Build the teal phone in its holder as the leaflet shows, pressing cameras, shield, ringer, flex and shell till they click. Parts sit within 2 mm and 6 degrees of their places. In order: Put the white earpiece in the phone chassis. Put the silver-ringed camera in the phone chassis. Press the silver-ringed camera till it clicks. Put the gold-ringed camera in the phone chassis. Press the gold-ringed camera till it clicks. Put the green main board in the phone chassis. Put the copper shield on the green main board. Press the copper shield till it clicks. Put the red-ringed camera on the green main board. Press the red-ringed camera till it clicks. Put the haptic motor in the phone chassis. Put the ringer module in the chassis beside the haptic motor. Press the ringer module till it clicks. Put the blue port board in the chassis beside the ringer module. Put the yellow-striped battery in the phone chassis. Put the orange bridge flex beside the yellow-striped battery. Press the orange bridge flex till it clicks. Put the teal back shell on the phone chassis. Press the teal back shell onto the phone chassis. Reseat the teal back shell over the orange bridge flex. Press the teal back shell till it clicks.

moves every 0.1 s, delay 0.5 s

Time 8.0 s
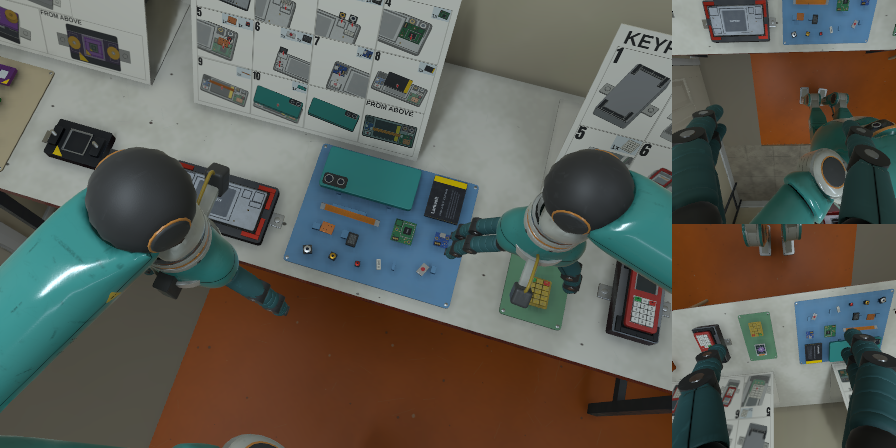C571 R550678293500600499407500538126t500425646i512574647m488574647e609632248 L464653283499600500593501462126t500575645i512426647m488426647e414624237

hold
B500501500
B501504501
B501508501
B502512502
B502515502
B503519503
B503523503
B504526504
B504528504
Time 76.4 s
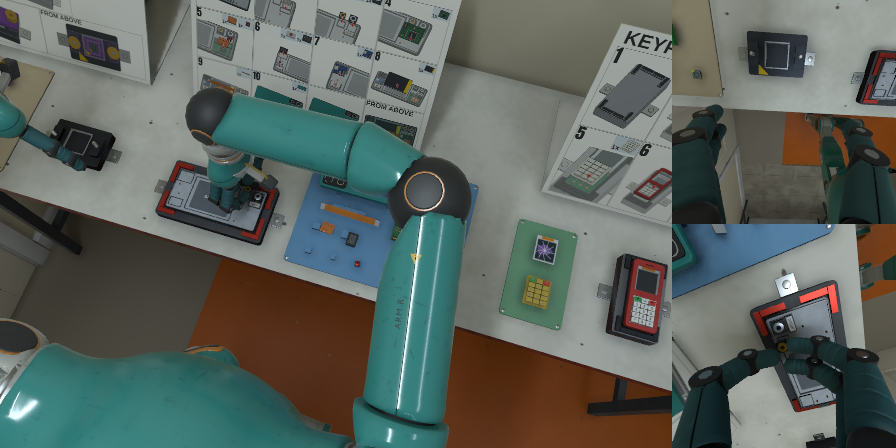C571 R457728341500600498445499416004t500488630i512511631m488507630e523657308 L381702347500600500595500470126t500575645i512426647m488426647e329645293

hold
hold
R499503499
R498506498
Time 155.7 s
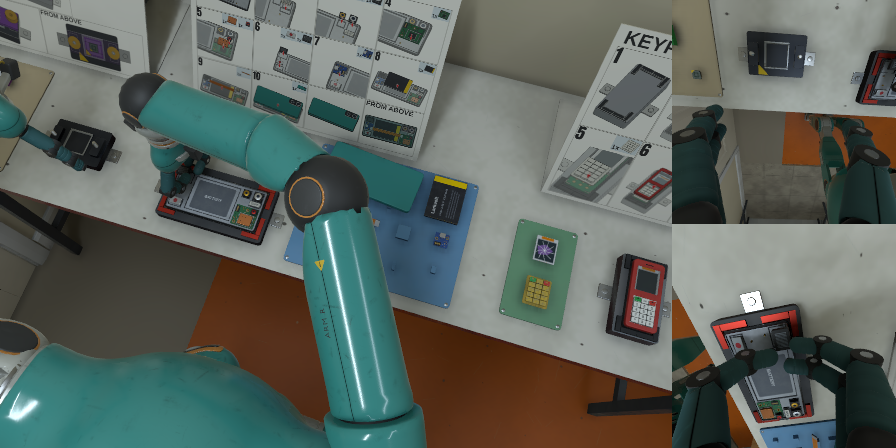C571 R435730348500600499544501590008t500486630i512513631m488507630e494653307 L381702347500600500595500470126t500575645i512426647m488426647e329645293

R500503499500499501500
R500502500
hold
hold
hold
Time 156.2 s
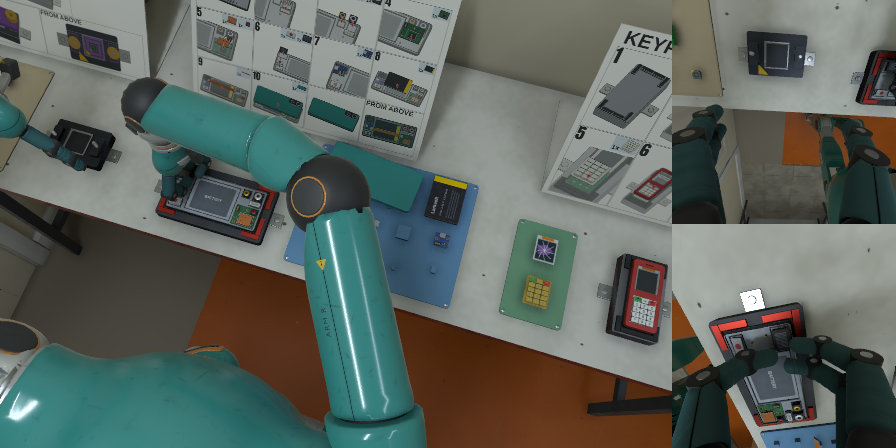C571 R435732347500600499544501590008t500486630i512513631m488507630e495653307 L381702347500600500595500470126t500575645i512426647m488426647e329645293

hold
hold
Rt500501500i500498499
Rt500501500i500499500
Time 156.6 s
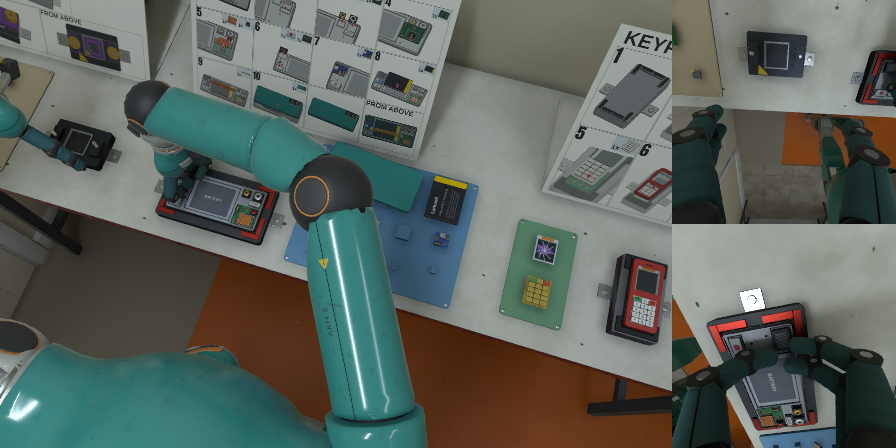C571 R435732347499600499543501590008t500486630i512513631m488507630e496654307 L381702347500600500595500470126t500575645i512426647m488426647e329645293

Rt500498500i500502500m500502500
Rt500497500i500503500m500503500
Rt500496500i500504500m500505500
Rt500498500i500502500m500508501
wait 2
R500499500t500501500i500500499
R500497500
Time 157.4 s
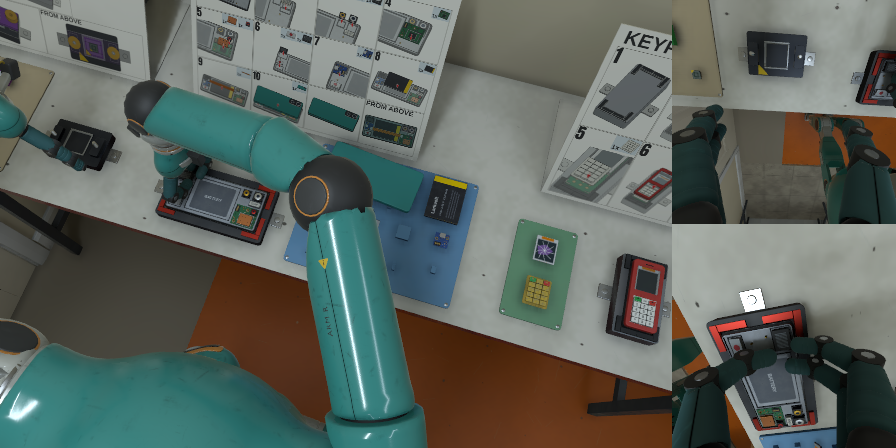C571 R435733347499600499543501590013t500483630i512516631m488509630e496654307 L381702347500600500595500470126t500575645i512426647m488426647e329645293

R500496500
R500496500
R500496502
R499495506
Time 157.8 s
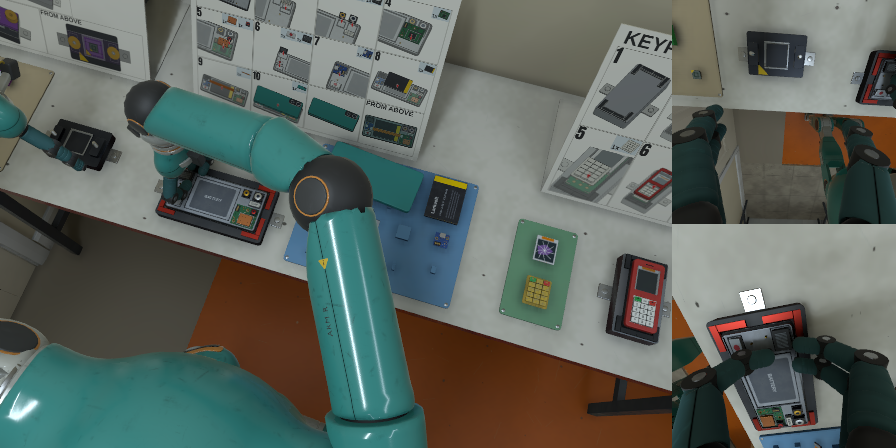C571 R435732347499600499543501590017t500482630i512517631m488516631e496654307 L381702347500600500595500470126t500575645i512426647m488426647e329645293

R498496509
R498499510
R498501509
R499502506
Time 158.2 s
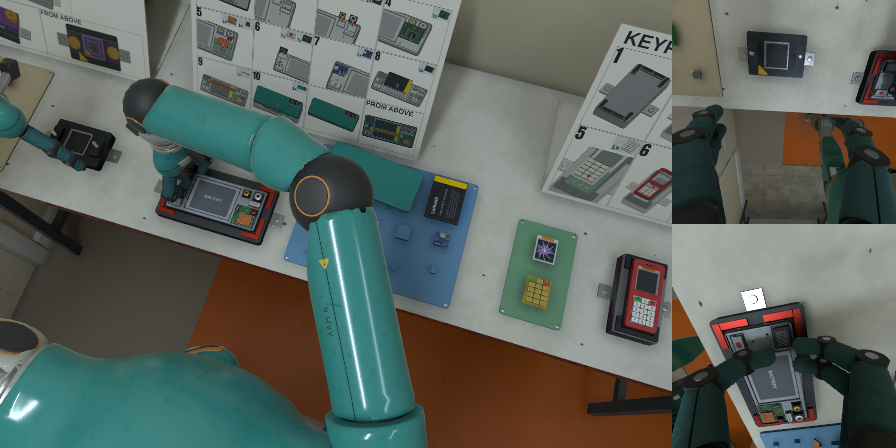C571 R435731347499600499543501590016t500483630i512517630m488516631e496653307 L381702347500600500595500470126t500575645i512426647m488426647e329645293

R499502503
hold
hold
hold
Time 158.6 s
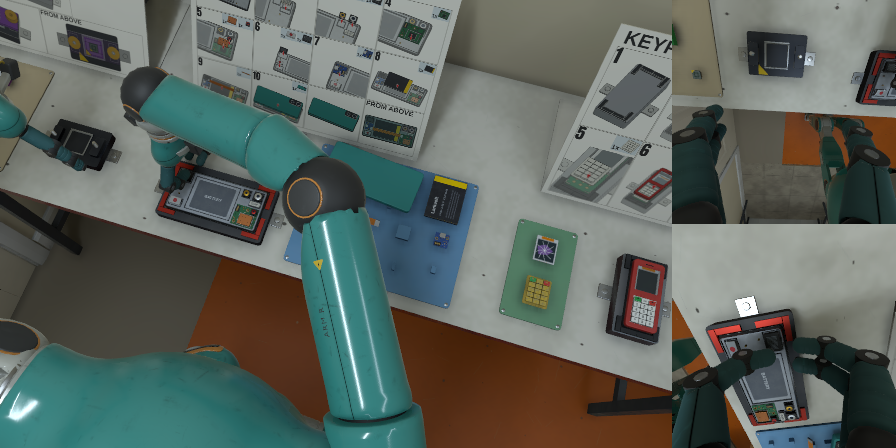C571 R434730351499600499543501590016t500483630i512517630m488516631e493655307 L381702347500600500595500470126t500575645i512426647m488426647e329645293

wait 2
R500503500500500501500
R500506500
R501508500
R500508500e499502500
R500508500e497501500
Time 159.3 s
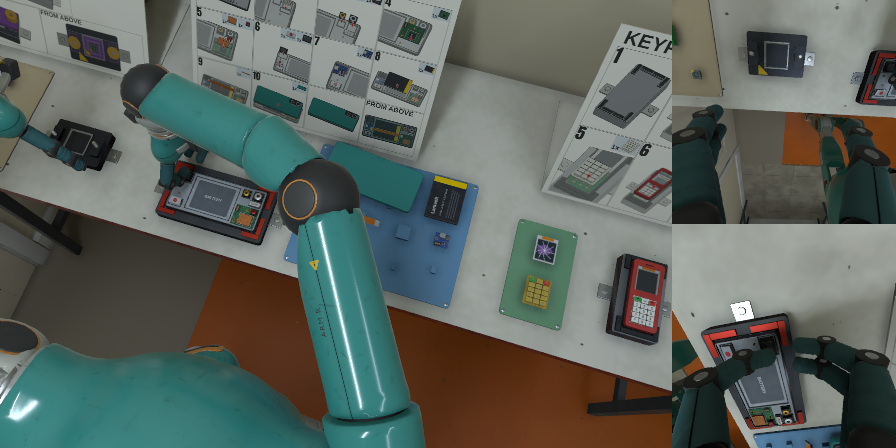C571 R434730352499600499543501590016t500483630i512517630m488516631e492656307 L381702347500600500595500470126t500575645i512426647m488426647e329645293

R500510500
R501510501t500498503
R501511501t500497504
Rt500497505
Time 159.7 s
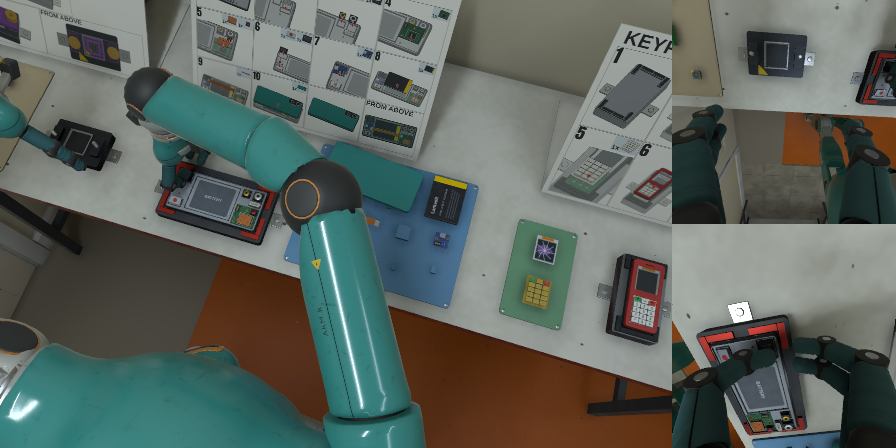C571 R434733352498600499543502590016t500484628i512517630m488516631e493657307 L381702347500600500595500470126t500575645i512426647m488426647e329645293

Rt500496506
Rt500496507
hold
R501509502t500495508
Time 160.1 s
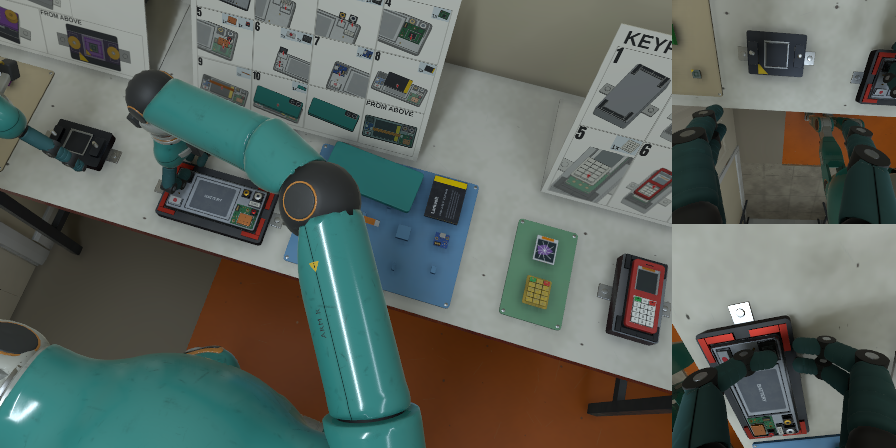C571 R434733352498600499543502590015t500485626i512517630m488516631e493657307 L381702347500600500595500470126t500575645i512426647m488426647e329645293

R501505502
R501500501500500499500t500494508
R501494501t500494507
R500489498
R496488490500499500500
R493491481500497500500t500502497
R489497472500496500500t500504495e502485496
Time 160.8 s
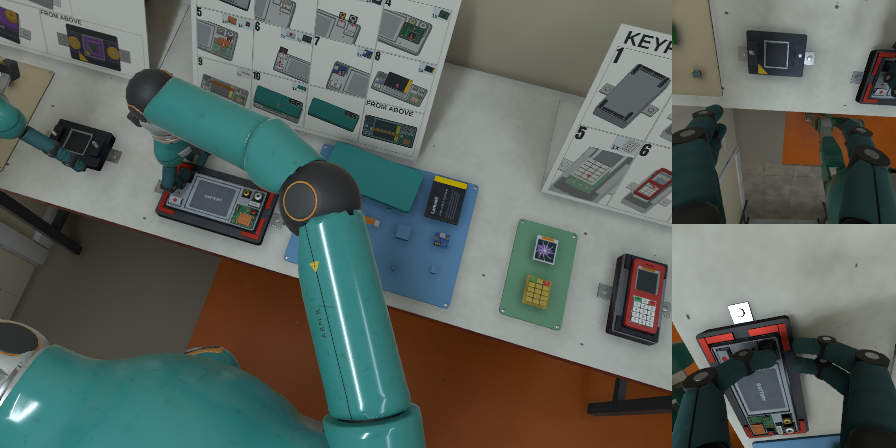C571 R434733352498600499543502590016t500484629i512517630m488516631e493657307 L381702347500600500595500470126t500575645i512426647m488426647e329645293

R488502467500496500500
R491506474500496500500
R494508485500497500500t500501499
R497508493500497500500
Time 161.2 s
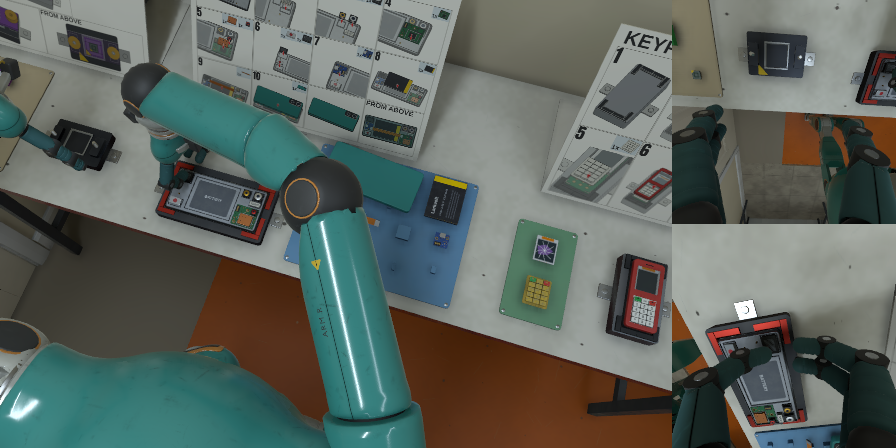C571 R433729349498600498542502591021t500478635i512517630m488516631e494653307 L381702347500600500595500470126t500575645i512426647m488426647e329645293

R499507496500496500500
R500504499500497500500
R500502500500498500500
hold
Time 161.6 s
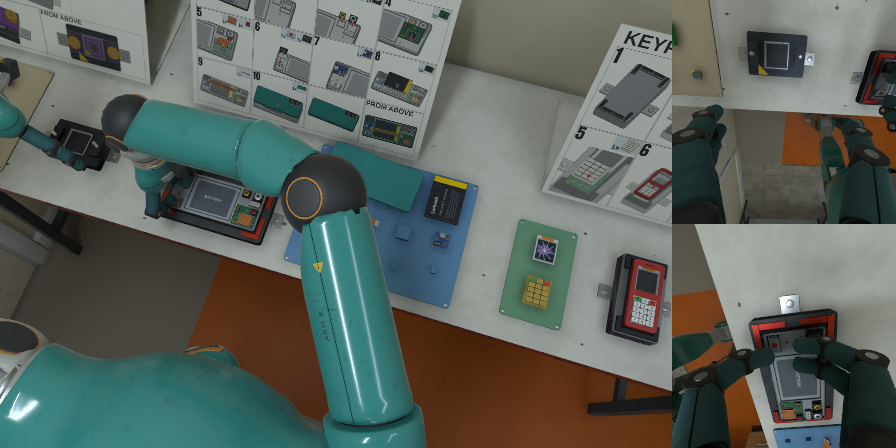C571 R429730338498600499537501593017t500482630i512517630m488516631e494649306 L381702347500600500595500470126t500575645i512426647m488426647e329645293

hold
hold
hold
hold
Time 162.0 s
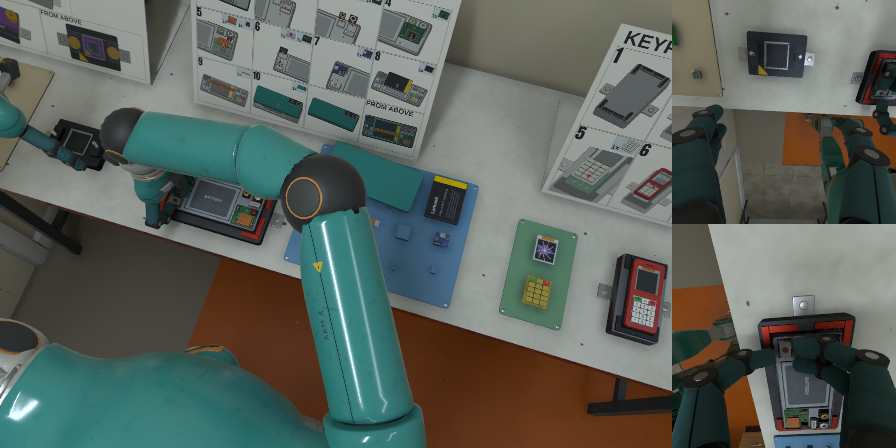C571 R428732336499600499533501595017t500483630i512517630m488516631e494650306 L381702347500600500595500470126t500575645i512426647m488426647e329645293

R500500499500498500500
R499500498
R499501497
hold
R499500499
hold
R500500499
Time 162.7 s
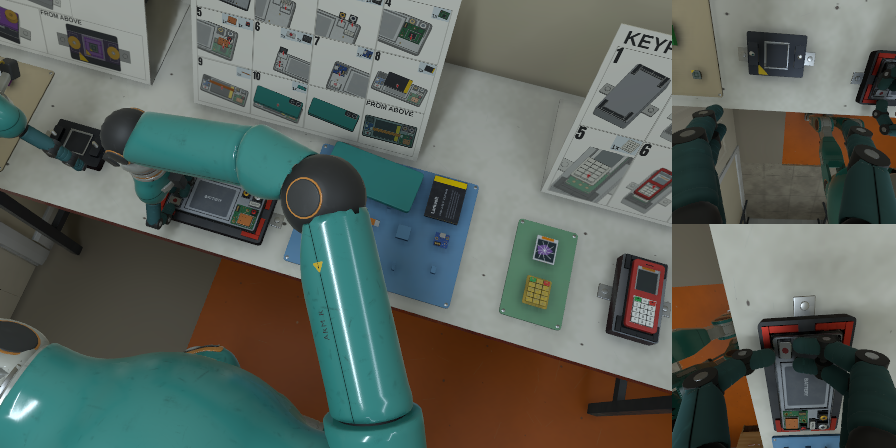C571 R428732336499600499531501595017t500483630i512517630m488516631e494650306 L381702347500600500595500470126t500575645i512426647m488426647e329645293

hold
R500499501
R500498502
R501496502
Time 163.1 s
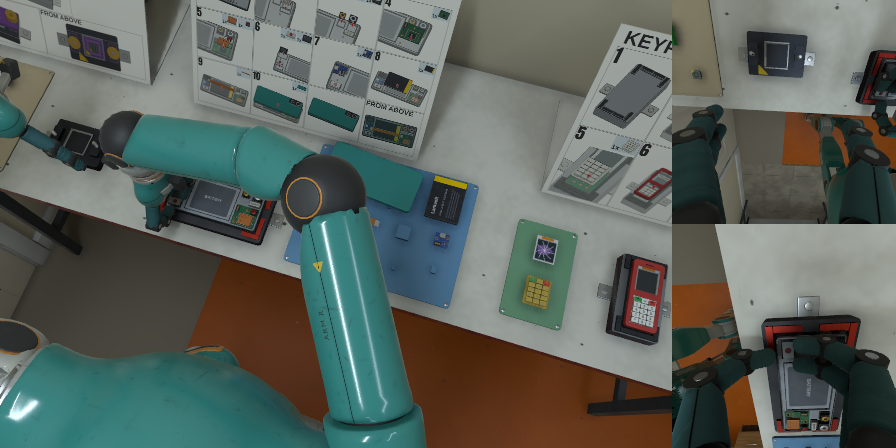C571 R428732335499600499530501595017t500483630i512517630m488516631e494650306 L381702347500600500595500470126t500575645i512426647m488426647e329645293

R501494501
R500493501
R500494500
hold
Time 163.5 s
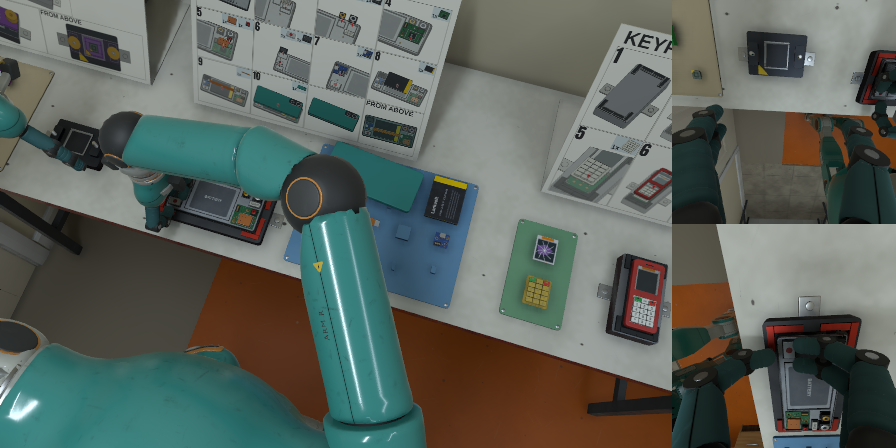C571 R428732336499600499530501595017t500483630i512517630m488516631e494650306 L381702347500600500595500470126t500575645i512426647m488426647e329645293

R500499500
R500500500
hold
hold
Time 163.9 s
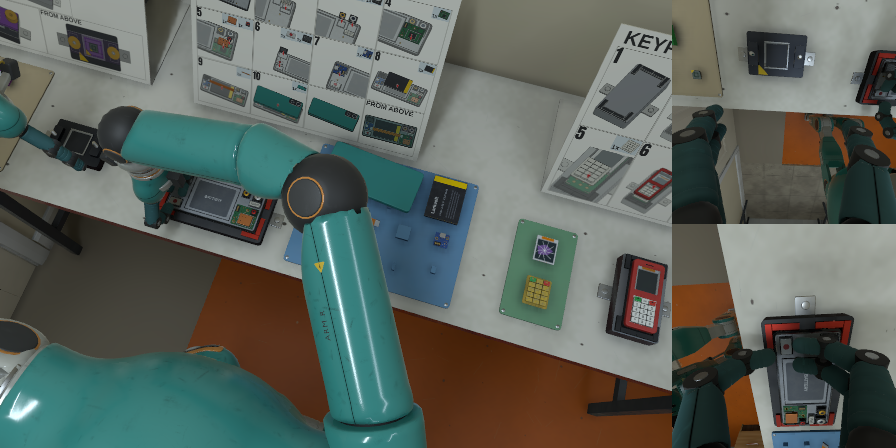C571 R428729336499600499530501595017t500483630i512517630m488516631e494649306 L381702347500600500595500470126t500575645i512426647m488426647e329645293

R508494499500494500500t500495500i500504500m500505500
R517488497500488500500e519489499
R530487496500484500500e532487499
R540490494500483500500e541487498
R547492494500483500500e546490497
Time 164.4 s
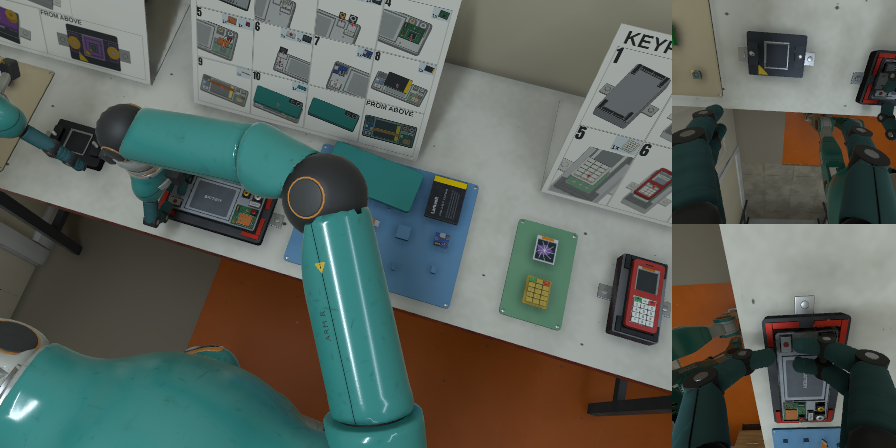C571 R428729336499600499530501595017t500483630i512517630m488516631e494649305 L381702347500600500595500470126t500575645i512426647m488426647e329645293

R550494493500482500500e548491494
R551496493499482499500
R551498493499483499500
R551500492499483499500
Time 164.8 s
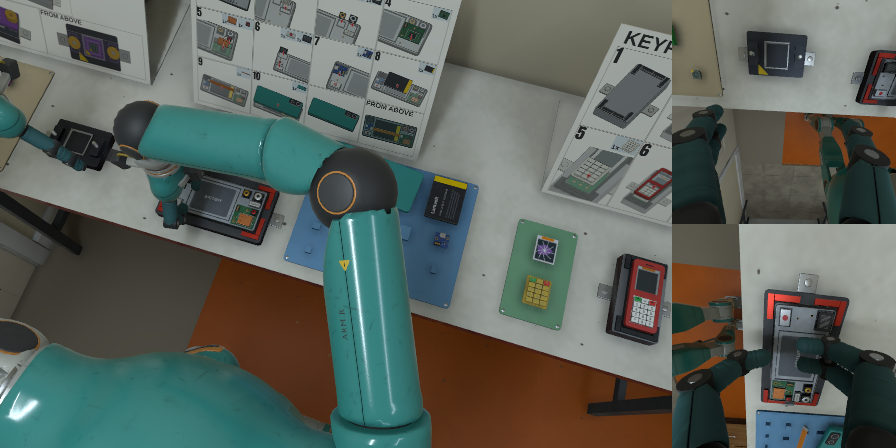C571 R440724334498600499509501600025t500478630i512520631m488521631e507644305 L381702347500600500595500470126t500575645i512426647m488426647e329645293

R551500493500482500500e546501484
R551500493500482500500e544501481
R551501493500483499500e542502479
R551502492499483499500e540504477
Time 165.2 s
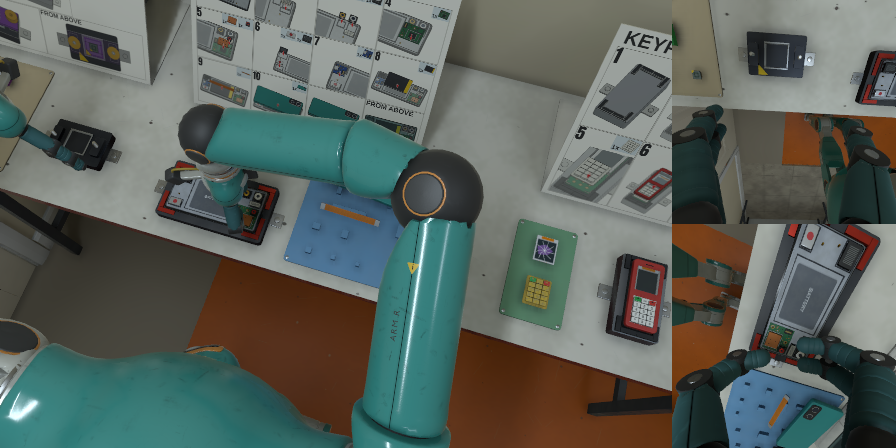C571 R462722331499600499483501598026t500478630i512520631m488521631e528642301 L381702347500600500595500470126t500575645i512426647m488426647e329645293

R551503493499482499500e539506475
R551504492500482499500e537508473
R551503493500483500500e535507470
R551505492499483499500e533508469
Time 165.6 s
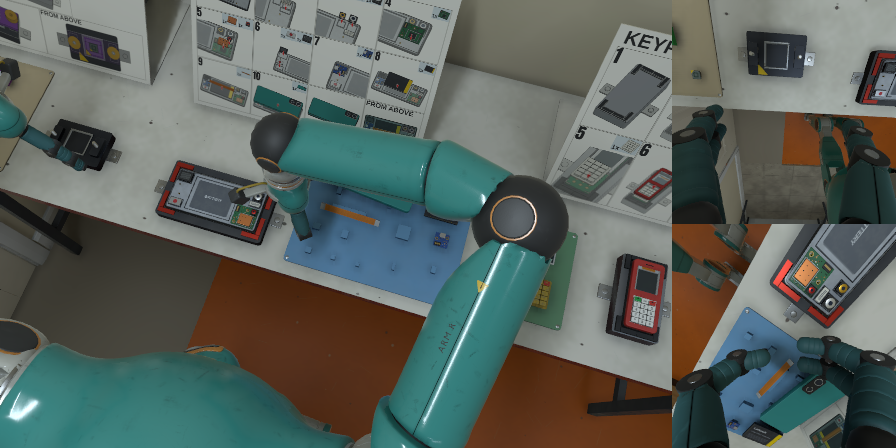C571 R484722327499600499457500590026t500478630i512520631m488521631e548642293 L381702347500600500595500470126t500575645i512426647m488426647e329645293

R550506493500482499500e529508469
R550508493500482500500e526508468
R549510493499482500500
R542510494500482499500
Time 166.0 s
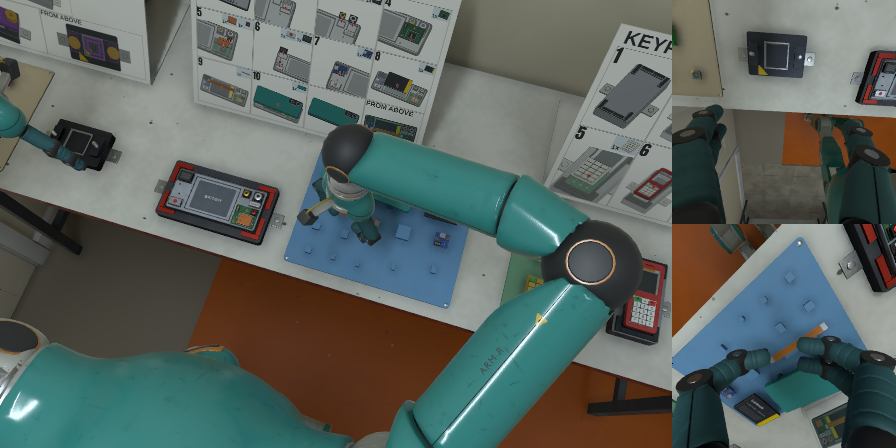C571 R506724324499600499435500576026t500478630i512520631m488521631e565645280 L381702347500600500595500470126t500575645i512426647m488426647e329645293

R534510495500483499500
R523510496500484499500
R514509499500486499500
R506507500500491500500
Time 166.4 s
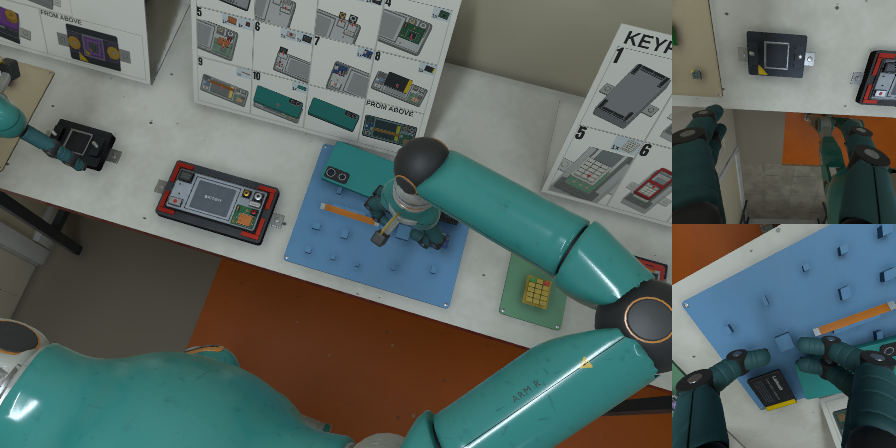C571 R528727320499600498417500556026t500478630i512520631m488521631e576649266 L381702347500600500595500470126t500575645i512426647m488426647e329645293

R502504500500496500500
R500502500
hold
hold
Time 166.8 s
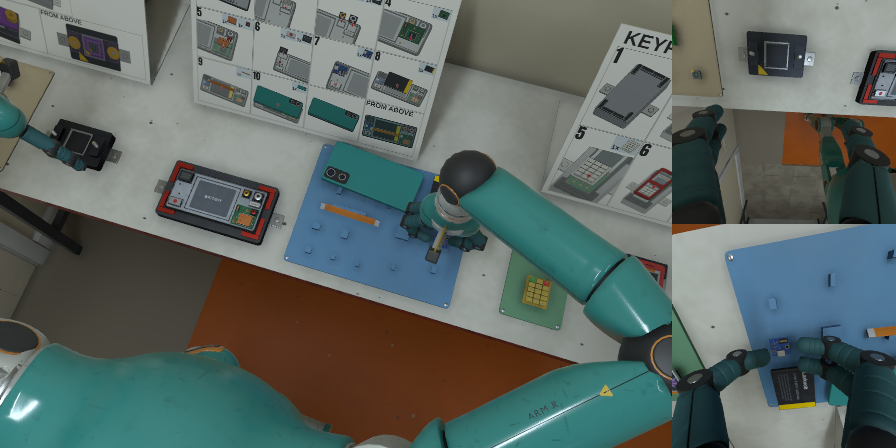C571 R539731319500600498406501535026t500478630i512520631m488521631e580653260 L381702347500600500595500470126t500575645i512426647m488426647e329645293

hold
hold
R500502501
R499505503
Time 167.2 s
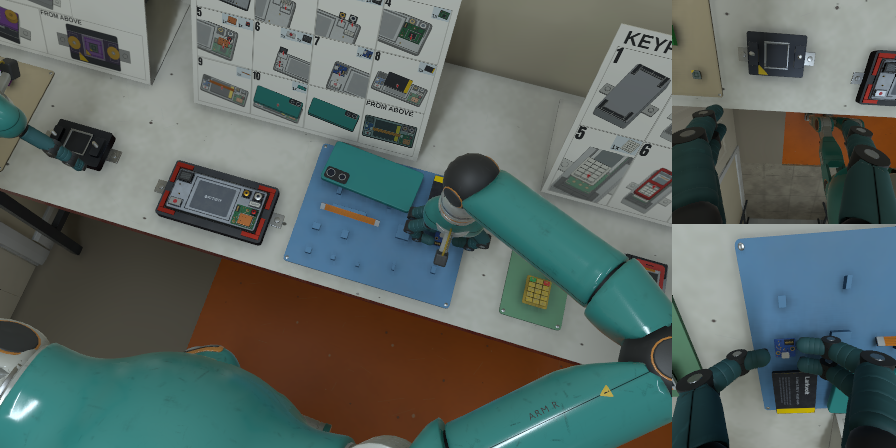C571 R539732319500600498405501531026t500478630i512520631m488521631e580653260 L381702347500600500595500470126t500575645i512426647m488426647e329645293

R499507503
R500506501
R501505500501500501500
R500503500
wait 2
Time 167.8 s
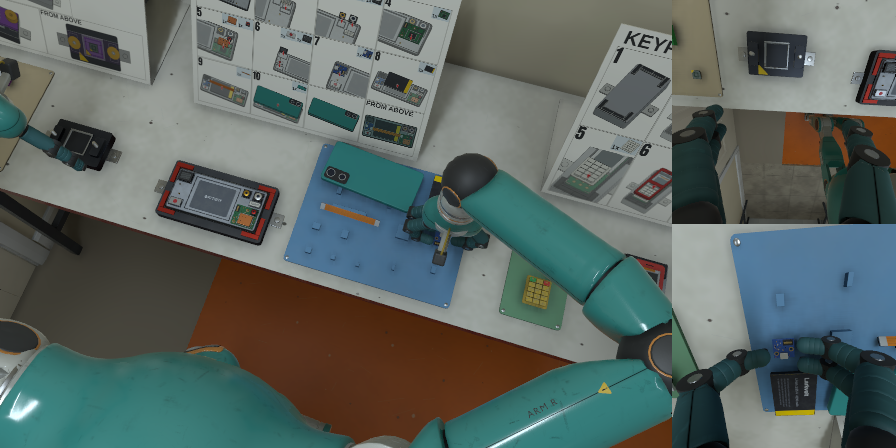C571 R539734320500600498405501531026t500478630i512520631m488521631e580654261 L381702347500600500595500470126t500575645i512426647m488426647e329645293

R500500500
hold
hold
Rt500506500i500495500m500495500
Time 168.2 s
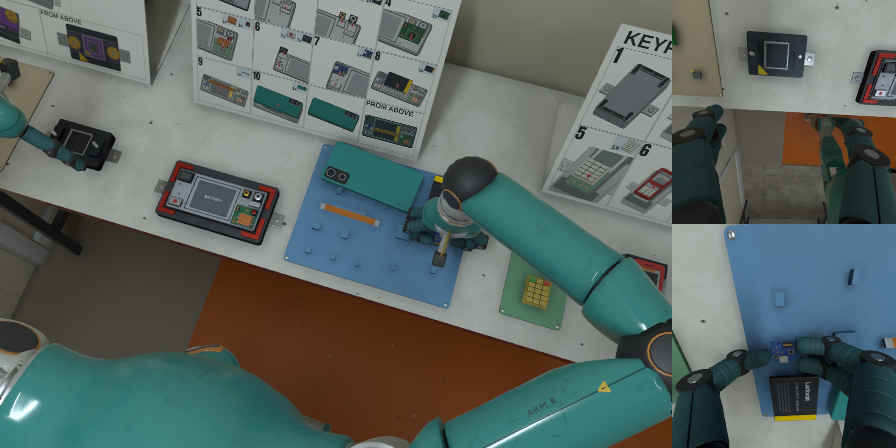C571 R539735320499600499405500531026t500478630i512520631m488521631e580655261 L381702347500600500595500470126t500575645i512426647m488426647e329645293

hold
Ri500495500m500495500
Rt500503500i500495500m500495500
Rt500500499i500499499m500498499
hold
R500499500
R500497500t500503498i500498499m500498499
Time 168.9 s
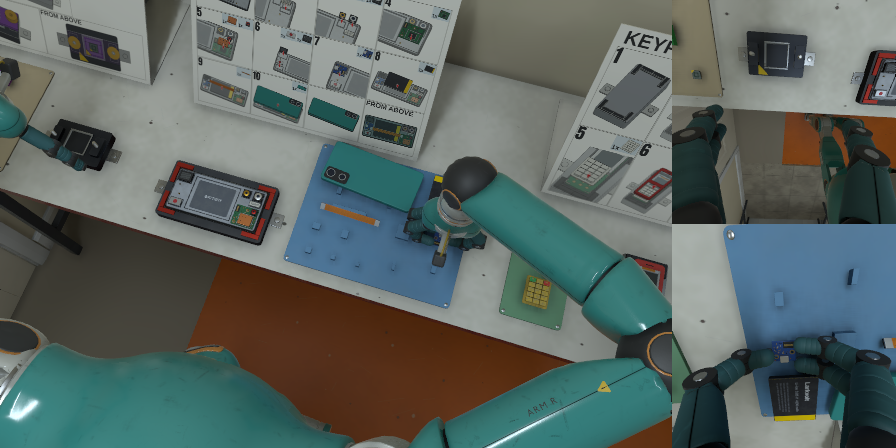C571 R539735320499600499405500531018t500482630i512517631m488517631e580655261 L381702347500600500595500470126t500575645i512426647m488426647e329645293

R500494500
R500492500
R500492500t500503499
R500494500
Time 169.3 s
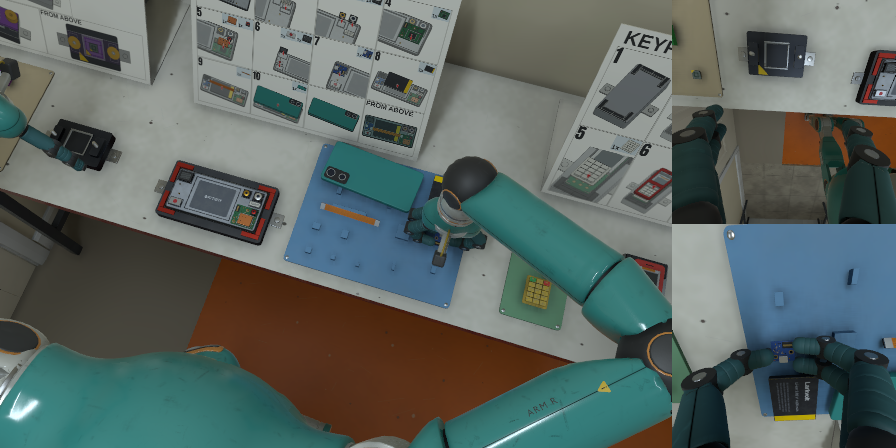C571 R539735320499600499405500531018t500481630i512516630m488516631e580655261 L381702347500600500595500470126t500575645i512426647m488426647e329645293

R500497500
hold
hold
hold
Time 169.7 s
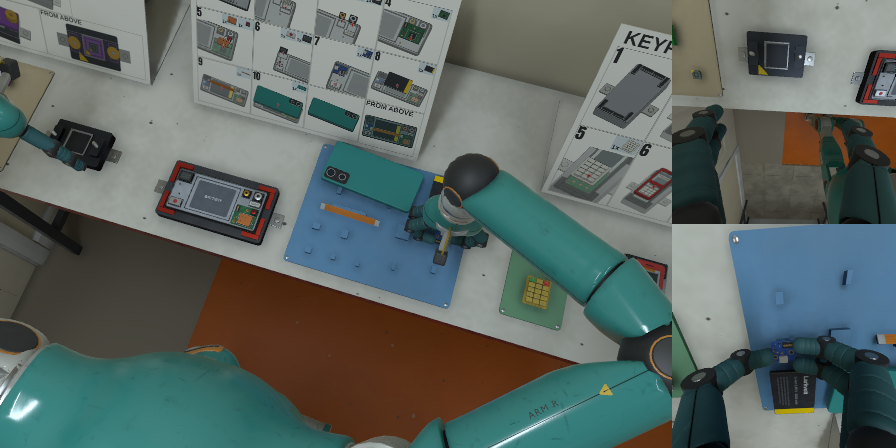C571 R539732320499600499405500531018t500481630i512516630m488516631e580654260 L381702347500600500595500470126t500575645i512426647m488426647e329645293

R500501500500506500500e498495501
R500502500500513500500
R500502500500521500500
R500503500500527500500
R500502501500533499500
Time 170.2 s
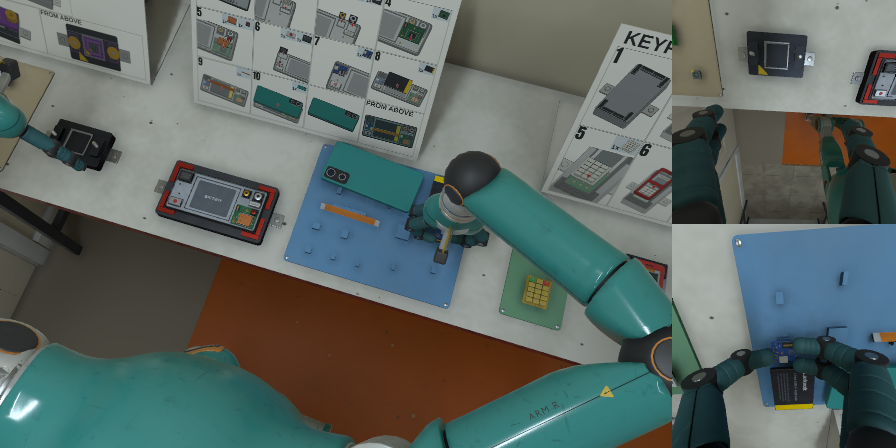C571 R539732320499600499405500531018t500481630i512516630m488516631e580653260 L381702347500600500595500470126t500575645i512426647m488426647e329645293

R500502500500537500500
R500503500500539500500
R501503500500539500500e498498502
R500502500500539500500
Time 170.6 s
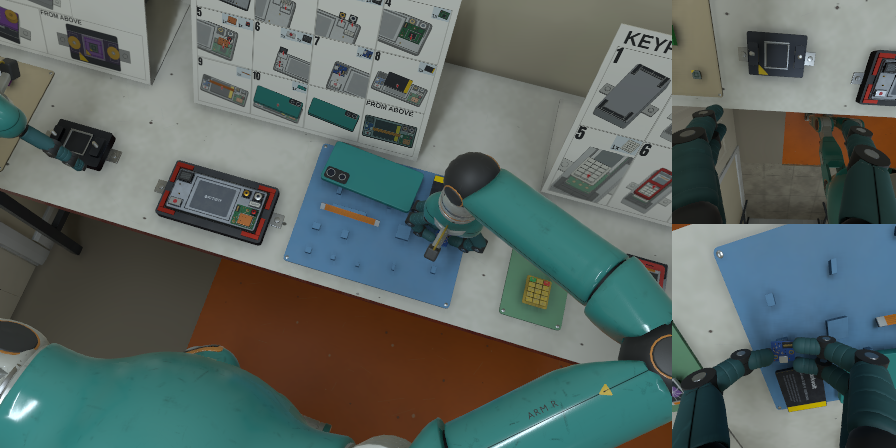C571 R539732320499600499418500557018t500481630i512516630m488516631e580652260 L381702347500600500595500470126t500575645i512426647m488426647e329645293

R500501500500538500500
R500502500500535500500
R501503500500531500500e498498502
R500502500500524500500
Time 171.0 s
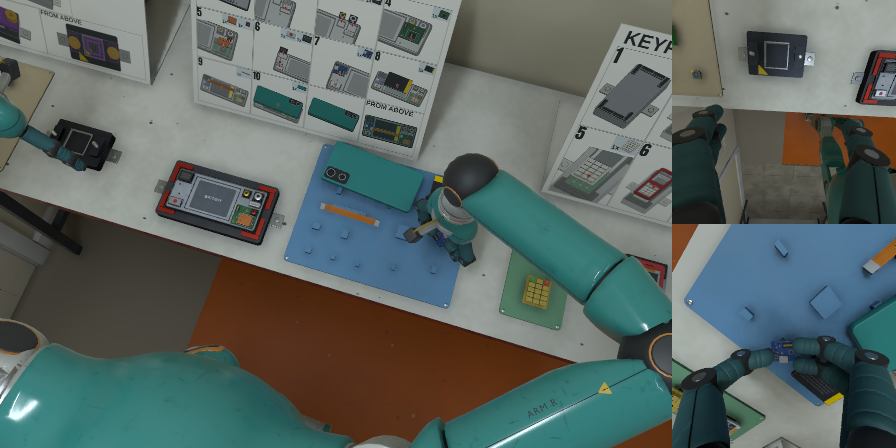C571 R539734320500600499462501593018t500481630i512516630m488516631e580652261 L381702347500600500595500470126t500575645i512426647m488426647e329645293

R500502500500516500500
R500502500500509500500
R500502500500505500500
hold
